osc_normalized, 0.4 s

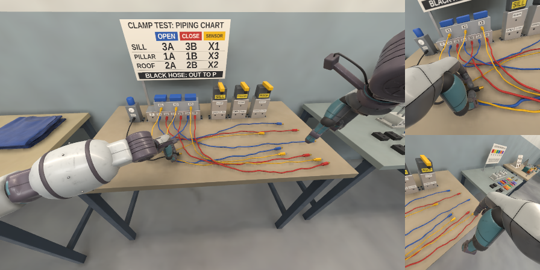R 540 -392 257, 14 17 -98, 50 -86 -7, 60, tips 22 3 153, 21 113 154, 9 54 92. L 703 98 11, 10 -33 -94, -98 -21 -3, 0, tips 24 -41 134, 28 -69 136, 8 -54 89. Base. Head -4 40. Camera 227 -6 531, 76 -5 -64, -7 -100 0

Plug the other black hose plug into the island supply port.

[0.000, 0.000, 0.000, 0.000, 0.000, 0.000, -0.02, 0.000, 0.000, 0.000, 0.000, 0.000, 0.000, 0.000, 0.000, 0.000, 0.145, 0.062, 0.370, -0.044, 0.073, 0.314, 1.00, -0.002, 0.007, 0.004, -0.006, -0.009, 0.005, 0.003, -0.001, -0.034, 0.000, 0.000, 0.000, 0.000, 0.000]
